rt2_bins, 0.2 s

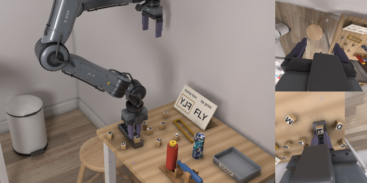R 195 -271 841, 0 0 -100, -99 11 0, 19. L 494 41 1121, 0 0 -100, 0 -100 0, 94. Base. Camera -494 -1311 1789, 48 71 -51, 83 -55 1

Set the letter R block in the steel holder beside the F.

0 128 128 128 128 128 128 174 128 128 128 128 128 128 0 128 128 128
